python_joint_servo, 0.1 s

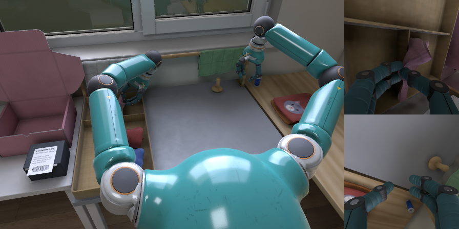R joints 130 83 -68 90 98 -101 9, 586 -316 170, 17 -1 -98, 86 49 14, 26, tips 0 -22 146, 12 21 146, -12 21 147. L joints 138 42 -102 62 -90 106 134, 647 213 67, -1 56 -83, -1 83 56, 0, tips 0 6 143, 12 -6 145, -12 -6 145. Torso joints 264. Base. Camera -224 179 721, 74 -15 -65, -20 -98 0
right.servo_j([2.261, 1.441, -1.188, 1.563, 1.706, -1.768, 0.153])
right.gripper.move(0.026)
right.move_thumb(0.000, -0.022, 0.146)
right.move_index(0.012, 0.021, 0.146)
right.move_middle(-0.012, 0.021, 0.147)
left.servo_j([2.407, 0.736, -1.772, 1.083, -1.575, 1.846, 2.337])
left.gripper.move(0.000)
left.move_thumb(0.000, 0.006, 0.143)
left.move_index(0.012, -0.006, 0.145)
left.move_middle(-0.012, -0.006, 0.145)
torso.move(0.264)
base.move(0.000, 0.000, 0.000)

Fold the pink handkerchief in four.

right.move_thumb(0.000, -0.023, 0.146)
left.servo_j([2.407, 0.723, -1.770, 1.074, -1.572, 1.850, 2.340])
left.move_thumb(0.000, -0.002, 0.140)
left.move_index(0.012, 0.000, 0.143)
left.move_middle(-0.012, -0.001, 0.143)
